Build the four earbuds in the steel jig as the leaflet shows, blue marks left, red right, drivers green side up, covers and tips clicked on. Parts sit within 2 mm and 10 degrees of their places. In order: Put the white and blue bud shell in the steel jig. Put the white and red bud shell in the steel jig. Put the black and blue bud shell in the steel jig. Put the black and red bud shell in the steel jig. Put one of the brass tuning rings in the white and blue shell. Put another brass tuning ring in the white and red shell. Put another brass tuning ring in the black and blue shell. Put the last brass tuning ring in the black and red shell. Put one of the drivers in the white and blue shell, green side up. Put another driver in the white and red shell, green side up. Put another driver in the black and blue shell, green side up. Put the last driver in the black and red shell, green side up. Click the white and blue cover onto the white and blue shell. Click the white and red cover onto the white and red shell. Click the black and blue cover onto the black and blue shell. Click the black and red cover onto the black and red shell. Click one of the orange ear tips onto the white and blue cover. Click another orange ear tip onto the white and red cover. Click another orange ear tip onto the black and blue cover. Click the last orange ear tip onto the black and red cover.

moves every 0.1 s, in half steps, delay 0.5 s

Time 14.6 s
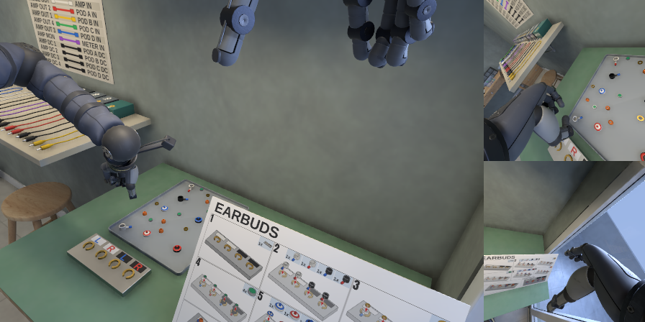C529 R512507306500600500593500537096t515488623i521606624m504606625r487607622l472604602e501490223 L431624412500600500558500418009t518470606i518435608m506457574r490460566l478461560e381545423

L497516499500494500500e504508498
L499508498
hold
hold
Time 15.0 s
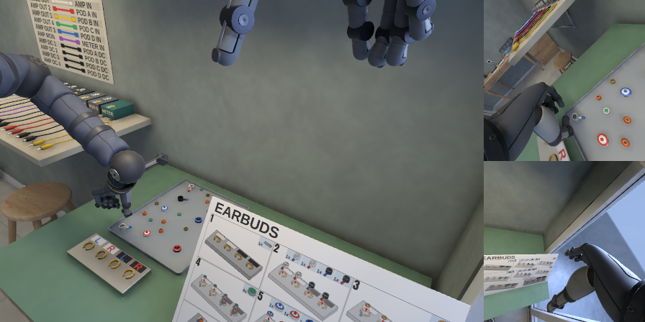C529 R512506306500600500593500537096t515488623i521606624m504606625r487607622l472604602e501490223 L424638413500600500577500436009t518470606i518435608m506457574r490460566l478461560e382550422

hold
hold
L500500500500498500500
hold
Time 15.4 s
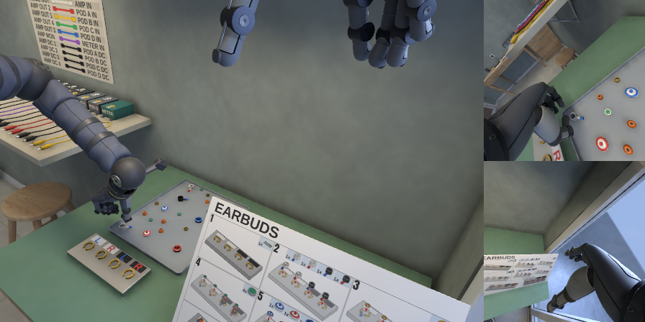C529 R512507306500600500593500537096t515488623i521606624m504606625r487607622l472604602e501490223 L424641413500600500579500438009t518470606i518435608m506457574r490460566l478461560e383551422

hold
L499510498
L498522496
L498532496498502501500
L500534500
L500528500
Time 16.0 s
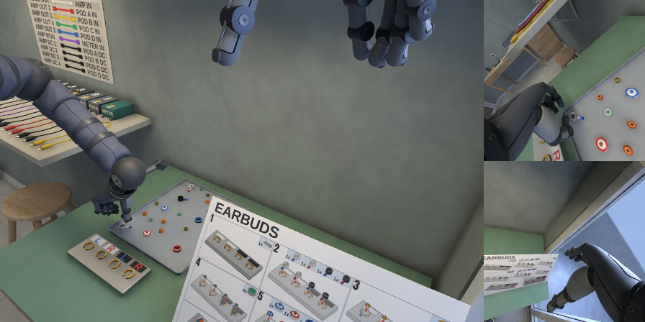C529 R512507306500600500593500537096t515488623i521606624m504606625r487607622l472604602e501490223 L424641413500600500579500439009t518470606i518435608m506457574r490460566l478461560e383551422

L500520500
L500512500
L500506500
hold
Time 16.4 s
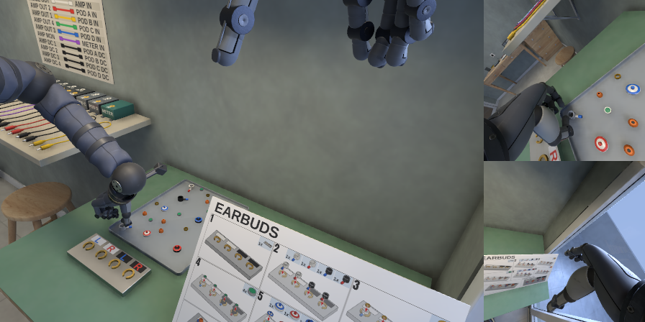C529 R512507306500600500593500537096t515488623i521606624m504606625r487607622l472604602e501490223 L424646412500600500579500438009t518470606i518435608m506457574r490460566l478461560e385554421

hold
Lt500495500i501505500
hold
Li501505500
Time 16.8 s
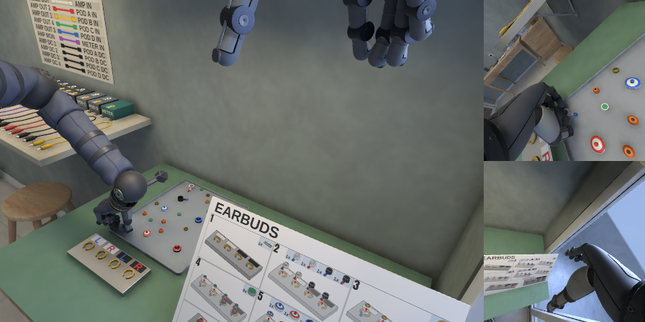C529 R512507306500600500593500537096t515488623i521606624m504606625r487607622l472604602e501490223 L424650412500600500579500438009t518470606i518435608m506457574r490460566l478461560e385556420

Lt500502500i500501500
Lt500500499i500502498m500500498r500500498l501500498
Lm500500497r500500497
Lt500498499i500502499m500500497r500500497l501500497
Lm500500497r500500497
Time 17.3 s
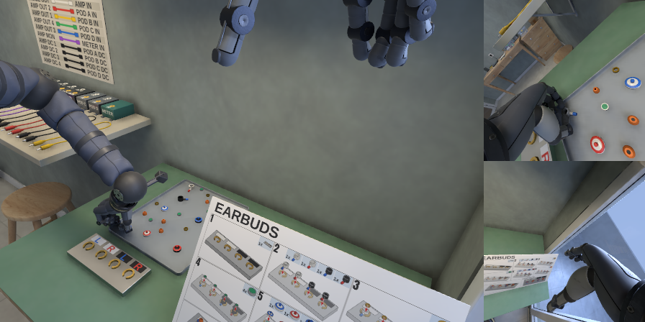C529 R512507306500600500593500537096t515488623i521606624m504606625r487607622l472604602e501490223 L424650412500600500579500438005t517467606i518439608m506457574r490460566l478461560e385556420

Lm500500497l500499498
Lr500499498
hold
hold
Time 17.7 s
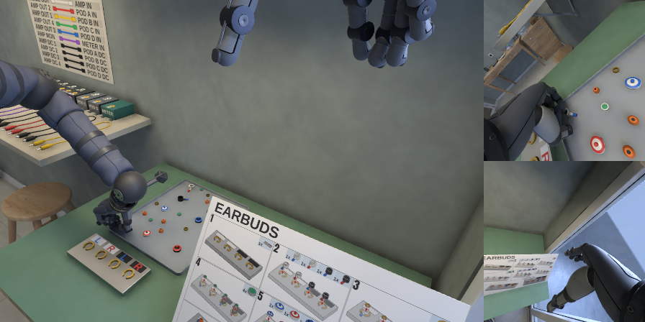C529 R512507306500600500593500537096t515488623i521606624m504606625r487607622l472604602e501490223 L424650412500600500579500438005t517468606i518440607m506457573r490460565l479461558e385556420

L500486500500502500500
L500474500500506500500
L502466499499522498500
L504468494500540500500
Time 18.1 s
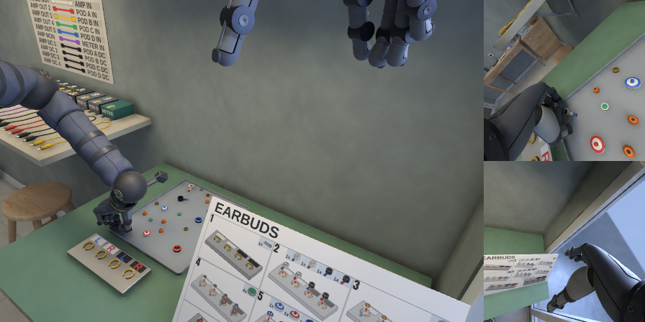C529 R512507306500600500593500537096t515488623i521606624m504606625r487607622l472604602e501490223 L424650412500600500579500438004t517467606i518439607m506456569r490459561l479460556e385556420

L508470488500552500500
L513474481500560500500
L518482477500564500500
L519488474502566499500e493488503
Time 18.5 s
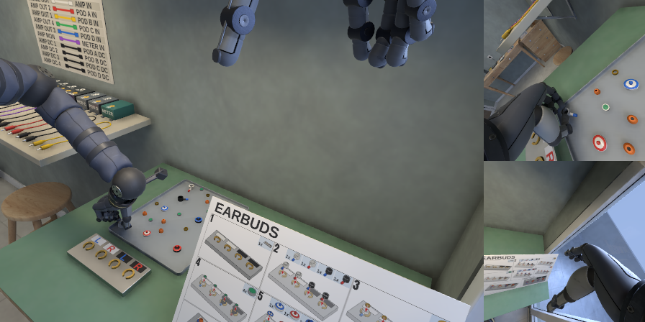C529 R513507306500600500593500537096t515488623i521606624m504606625r487607622l472604602e501490223 L424645412500600499574499433004t517467606i518439608m506457569r490459561l479460555e383553421

L519492474500566500500e493486503
L521494473500564500500
L520498471499564498500
L518500472499566498500
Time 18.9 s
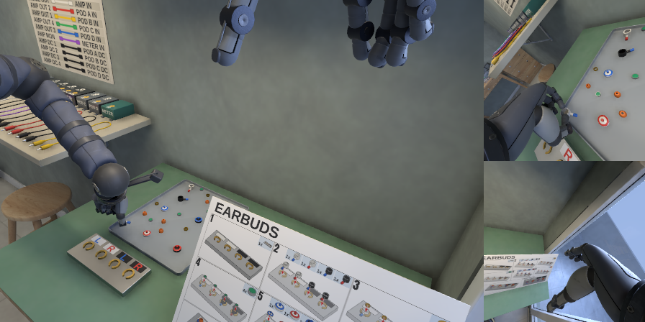C529 R512507306500600500593500537096t515488623i521606624m504606625r487607622l472604602e501490223 L427640409500600499539500408004t517467606i518439608m506457569r490459561l479460555e380550422

L520500471500566500500
L522500470500564500500
L523500468499564498500
L522500466499564498500
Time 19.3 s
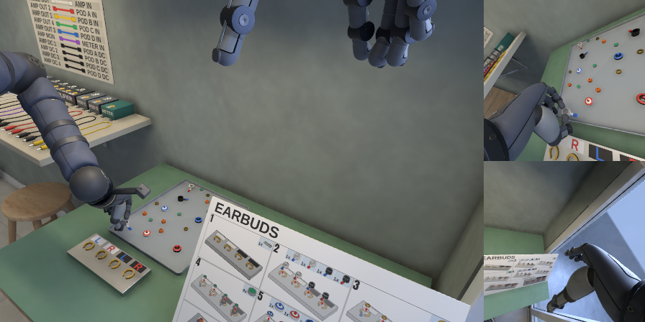C529 R512507306500600500593500537096t515488623i521606624m504606625r487607622l472604602e501490223 L431639403499600500491500400004t517467606i518439608m506457569r490459561l479460555e378548422

L518500461499564498500
L510500458500566500500e487482501
L479500468500566500500
L450500485499564498500
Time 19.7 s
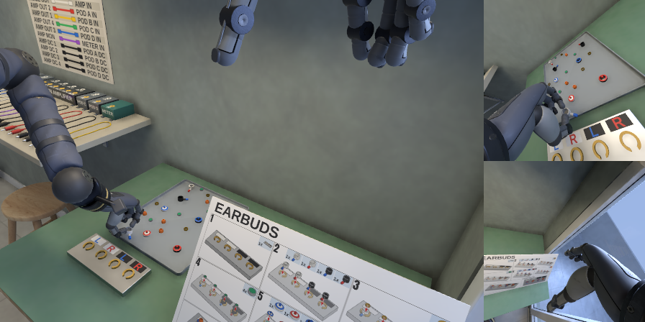C529 R512507306500600500593500537096t515488623i521606624m504606625r487607622l472604602e501490223 L436639396499600500445500416004t517467606i518439608m506457569r490459561l479460555e374546422

L418502504497560499500
L404500517497554499500
L406504520498538501500
L420506518498522501500
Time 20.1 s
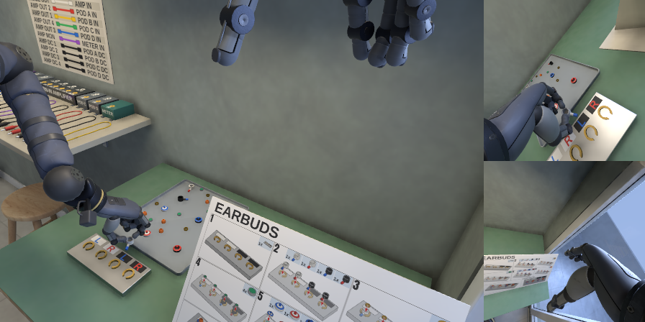C529 R512506306500600500593500537096t515488623i521606624m504606625r487607622l472604602e501490223 L438639389499600501415500447004t517467606i518439608m506457569r490459561l479460555e372543422

L448512512500512500500
L470514507500506500500
L486512504
L496506502
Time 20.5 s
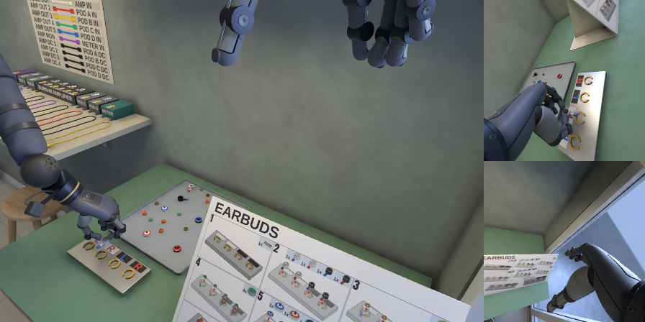C529 R512506306500600500593500537096t515488623i521606624m504606625r487607622l472604602e501490223 L419639390500600500401500489004t517467606i518440608m506457569r490459561l479460555e355528419

L500504500
hold
hold
hold
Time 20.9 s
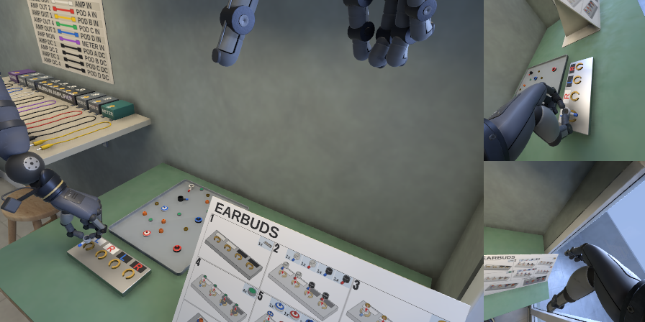C529 R513507306500600500593500537096t515488623i521606624m504606625r487607622l472604602e501490223 L411642392500600500400500495004t517467606i518439608m506457569r490459561l479460555e352526418

hold
L501500502492498497500
L500502504483496497500
L498506505480496496500
L500506504480496494500
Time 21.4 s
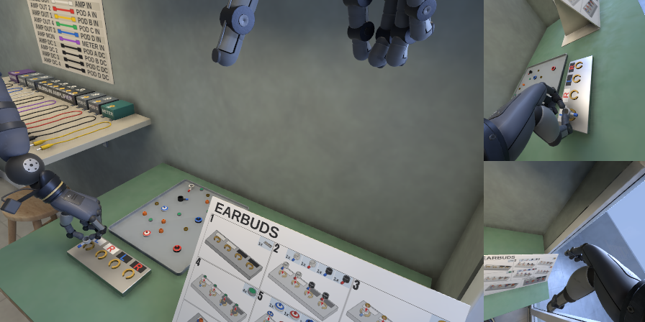C529 R512507306500600500593500537096t515488623i521606624m504606625r487607622l472604602e501490223 L411642392500600500400500495004t517467606i518439608m506457569r490459561l479460555e353527418

L500508504480496494500
L500510504482496495500
L498510501488496497500
L499508498
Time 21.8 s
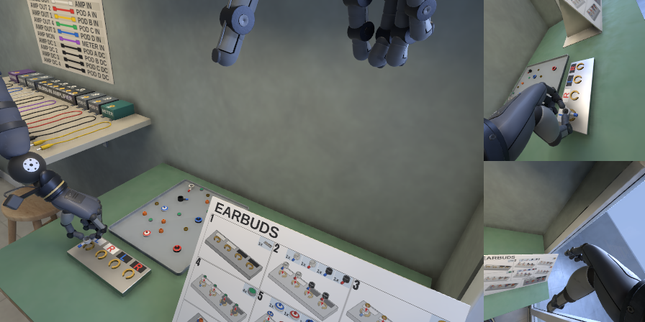C529 R512507306500600500593500537096t515488623i521606624m504606625r487607622l472604602e501490223 L411642393502600493400501493004t517467606i518439608m506457569r490459561l479460555e352526418

L502506499
L500504500
L500504500
L500504500
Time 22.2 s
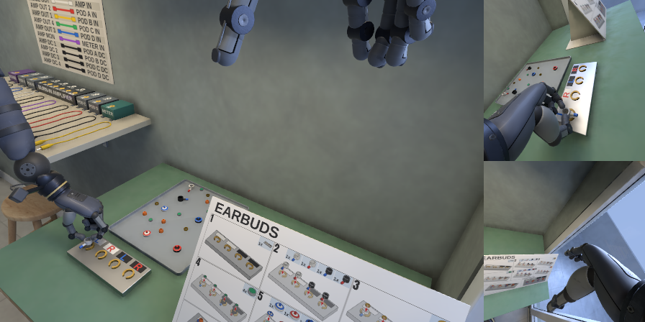C529 R512507306500600500593500537096t515488623i521606624m504606625r487607622l472604602e501490223 L411645393506598479401504490004t517467606i518439608m506457569r490459561l479460555e353528418

L500504500
L500506500
L500506500
L500504500
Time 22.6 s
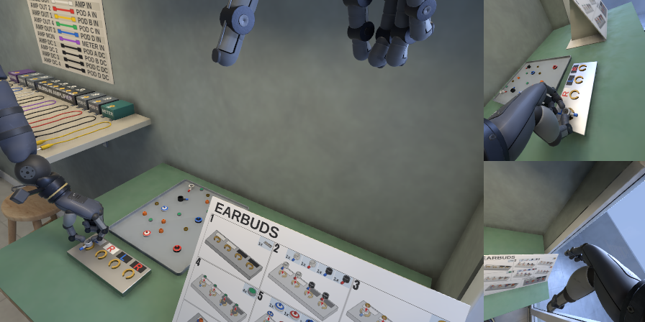C529 R512507306500600500593500537096t515488623i521606624m504606625r487607622l472604602e501490223 L411646393507597478401504489004t518467606i518440608m506457569r490459561l479460555e354529419

hold
hold
L500502500
hold
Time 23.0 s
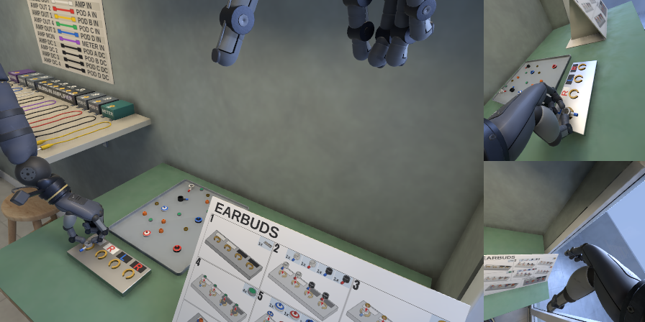C529 R512507306500600500593500537096t515488623i521606624m504606625r487607622l472604602e501490223 L411647393507597478401504489004t518467606i518440608m506457569r490459561l479460555e355530419

hold
L500500500
Li500500501
Lt500502500i500498500
Lt500504501i500497500
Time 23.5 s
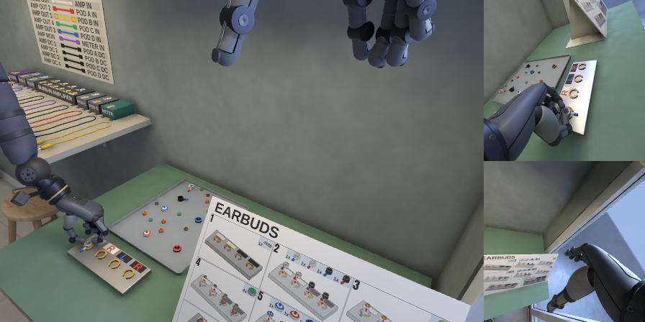C529 R512507306500600500593500537096t515488623i521606624m504606625r487607622l472604602e501490223 L411647393507597478401504489004t518467606i518440607m506457569r490459561l479460555e355530419

Lt500503500
L500498500i499498500m500500503r500500502l500500502
Lm500500504r500501503l500501503
Lm500500504r500501503
L500498500r500500502l500501502
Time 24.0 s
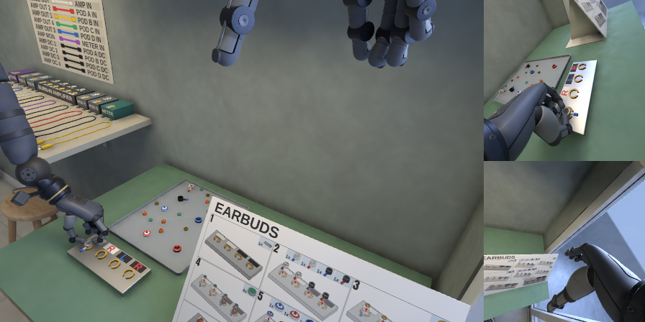C529 R512507306500600500593500537096t515488623i521606624m504606625r487607622l472604602e501490223 L411647393507597478401504489006t518468606i518439607m506457569r490459561l479460555e355530419

L500484500t500500501m500500502r500500502
L505472502503498501500
L520472511508490503500
L536476517511484504500
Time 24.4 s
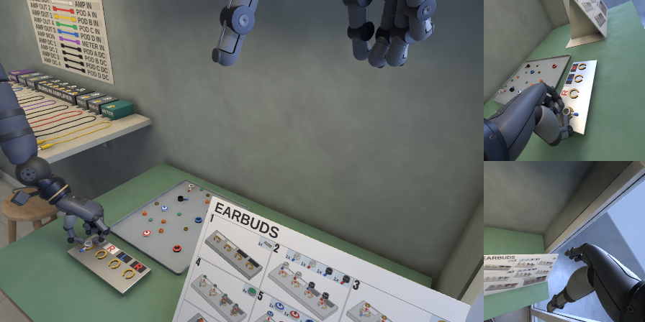C529 R512507306500600500593500537096t515488623i521606624m504606625r487607622l472604602e501490223 L411647393507597478401504489009t518470606i518436607m506457572r490460564l478460558e355530419

L545482522511480504500
L549492526511476506500
L552498529512472508500
L552500529514472507500
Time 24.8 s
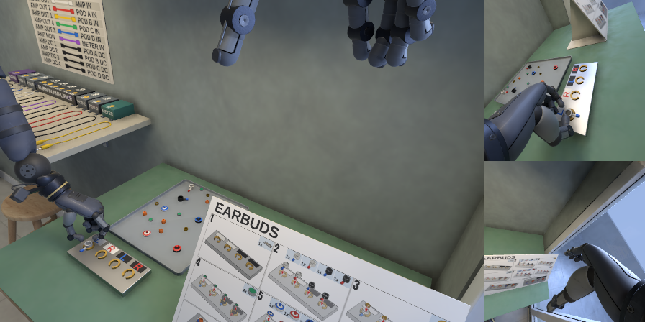C529 R512507306500600500593500537096t515488623i521606624m504606625r487607622l472604602e501490223 L412643394506598480401504488009t518471607i518436608m506457574r490460566l478461559e352527418

L562502536512462508500
L580504545511448510500
L589504552509438509500
L586504556504436505500
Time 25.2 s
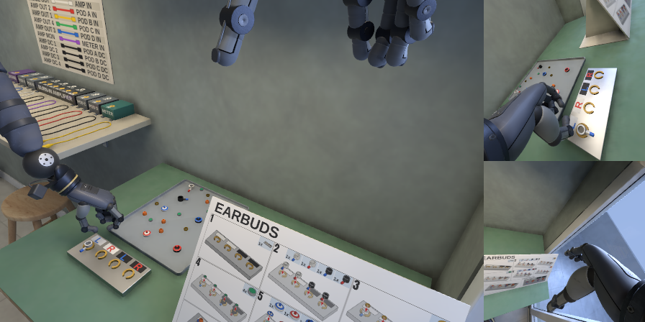C529 R512507306500600500593500537096t515488623i521606624m504606625r487607622l472604602e501490223 L420640398506599488403503475009t518470607i518436608m506457574r490460566l478461559e354527418

L578504562501434502500
L567502571501434502500
L553502579503434501500
L542502589502436499500
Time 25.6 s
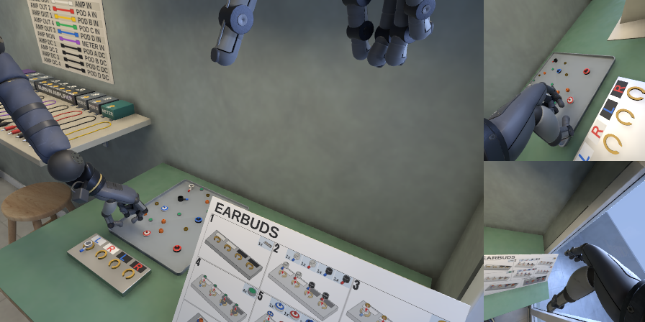C529 R512506306500600500593500537096t515488623i521606624m504606625r487607622l472604602e501490223 L434640407502600498415500448009t518470607i518436608m506457574r490460566l478461559e362535421

L531504598502436499500
L525504605502436499500
L523502606500438500500
L522502608501442502500e568518489
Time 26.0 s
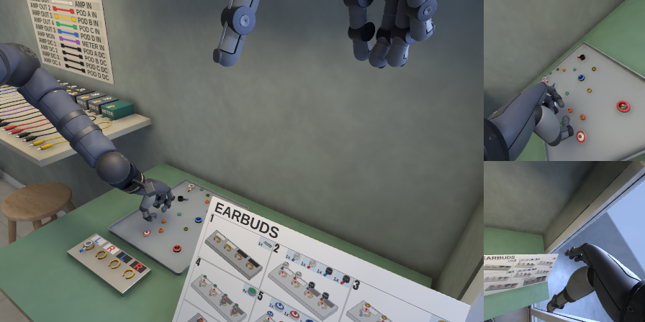C529 R513507306500600500593500537096t515488623i521606624m504606625r487607622l472604602e501490223 L451641420499600499448499414009t518470607i518436608m506457574r490460566l478461559e378544423

L520504598503452501500
L517506582502464499500
L511510559502476499500
L508512538503484501500
